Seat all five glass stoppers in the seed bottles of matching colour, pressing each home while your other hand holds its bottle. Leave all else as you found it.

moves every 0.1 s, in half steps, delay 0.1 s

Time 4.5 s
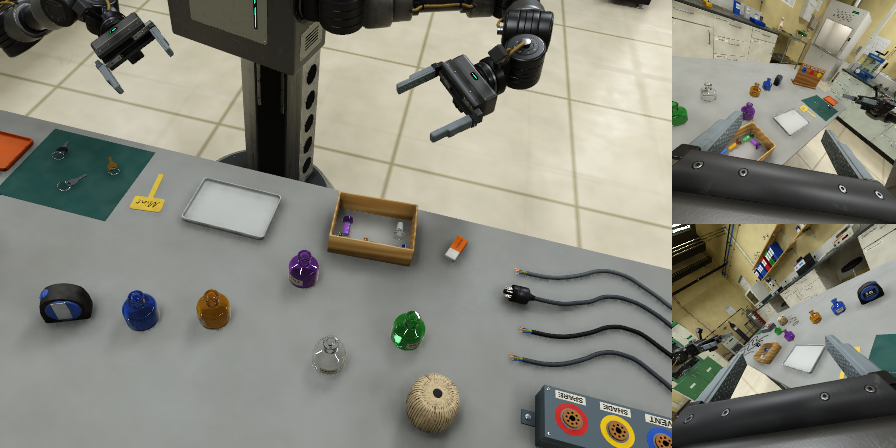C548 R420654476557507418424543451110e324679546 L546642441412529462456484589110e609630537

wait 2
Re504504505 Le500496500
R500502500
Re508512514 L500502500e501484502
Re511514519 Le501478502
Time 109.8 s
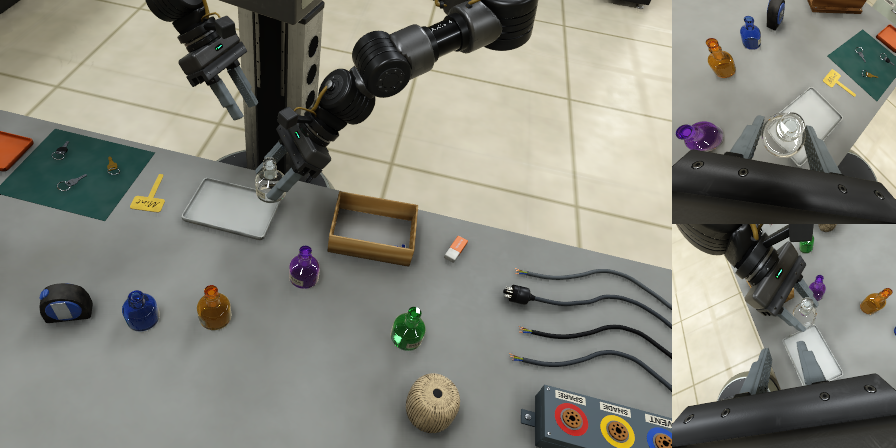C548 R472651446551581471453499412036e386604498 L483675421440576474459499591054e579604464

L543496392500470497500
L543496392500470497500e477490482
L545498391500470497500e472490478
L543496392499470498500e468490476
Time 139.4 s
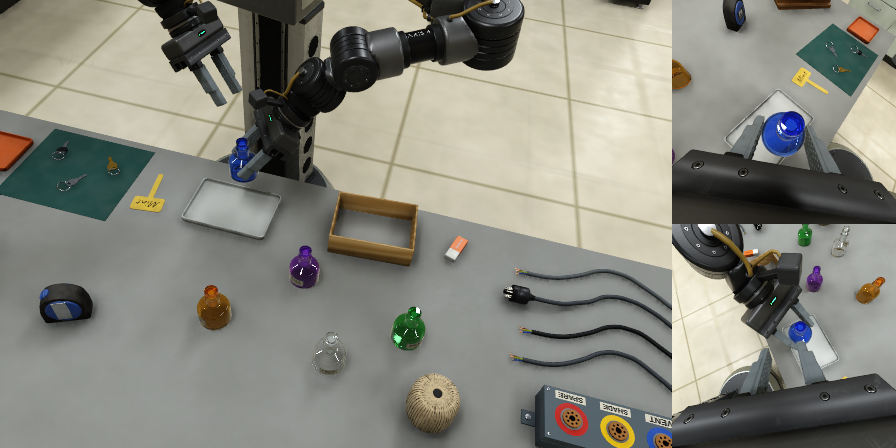C548 R462647452551582472452499412036e375601500 L467677436436574481471499596054e572611458

R451474521e448462523 L449514399499470496500e418496451
R467482516501498502500 L450512398499470496500e418498456
R483492510 L452514399499468498500e417506464
L450512398499468498500e415504465
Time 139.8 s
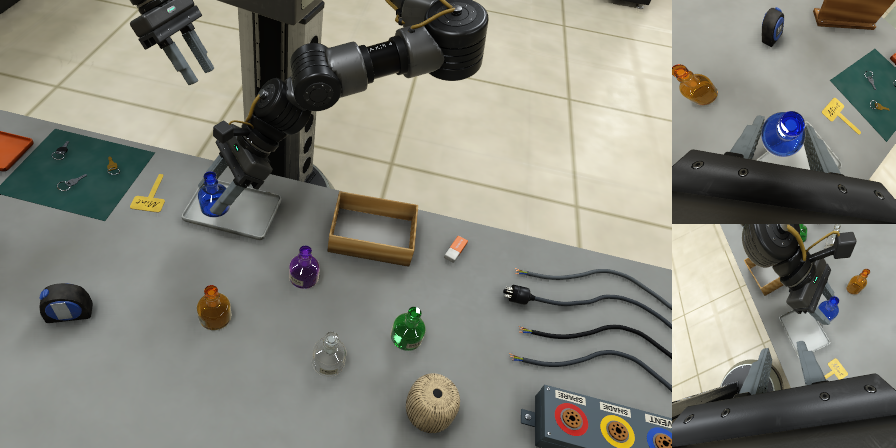C548 R451642457550582472453499412036e363595504 L456679414443576469452499587054e555611448

L450512398499468498500e409506470
L450512398497468500500e410506474
L450512398496468501500
L452514399497468502500
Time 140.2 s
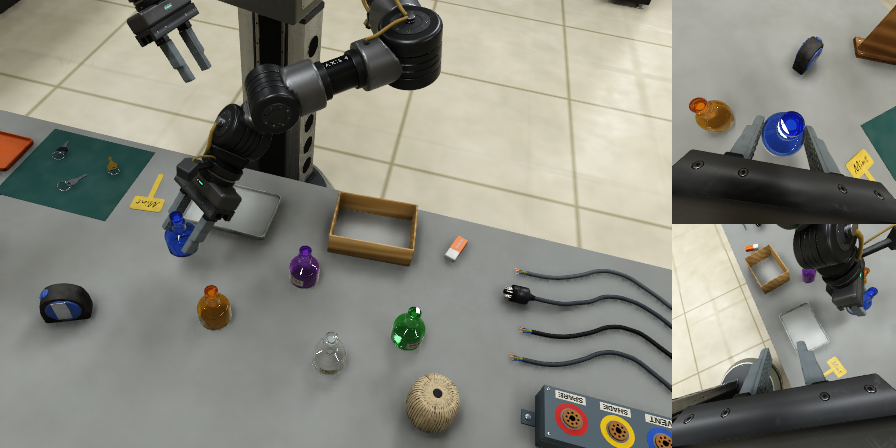C548 R450641458550582473453500412036e363595505 L445682393452576457433500574054e536612442

L454522402497468502500
L457534410497470502500
L470550438496476501500
L485558466496484501500
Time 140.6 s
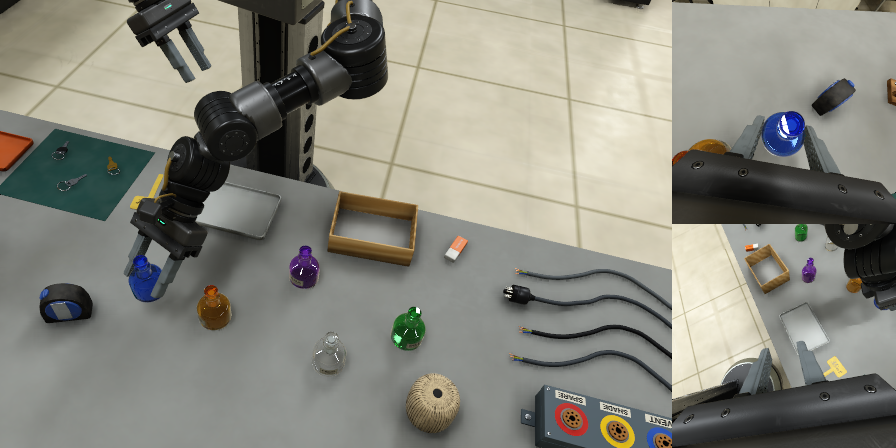C548 R450641458550582473453500412036e363595505 L435687372461575446419499558054e514617440

L499550488496492501500
L503532498498496501520
L503516500
hold
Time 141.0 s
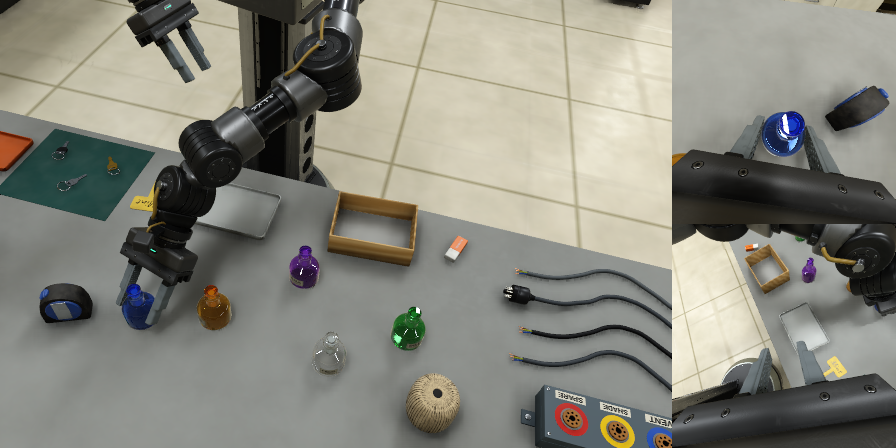C548 R450641458550582473453500412036e363595505 L433697368465573442414500552055e507624441

hold
R500500500
hold
hold
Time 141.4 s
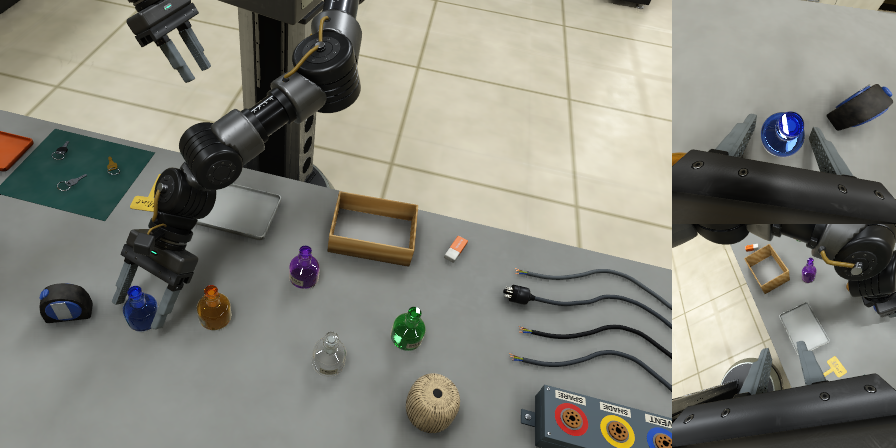C548 R450641458550582473453500412036e363595505 L433698368465573442414500552074e507625441

hold
hold
L502488503
L503472508
L507450513
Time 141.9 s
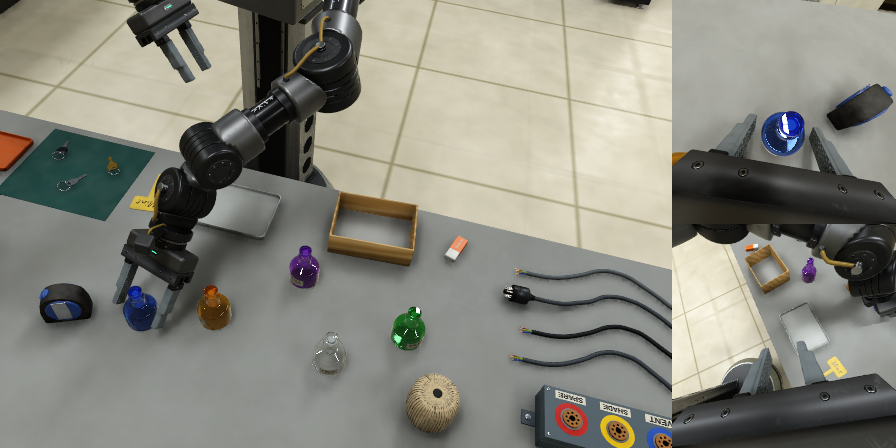C548 R450641458550582473453500412036e363595505 L434697368465573442414500552074e507624441

L511436519
L514420522
L515414524
L514416522
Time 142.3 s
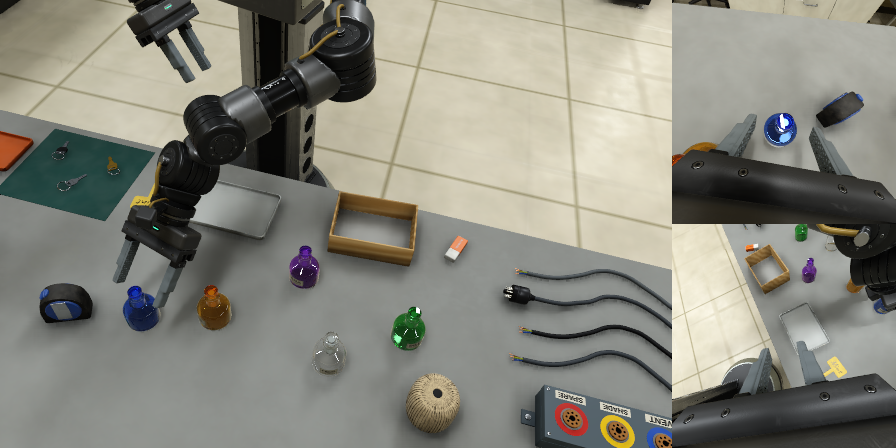C548 R451641458550582473453500412036e363595505 L436685372465573442414500552074e514617440

L511426519
L508444514e513460501
L505464511
L504482505
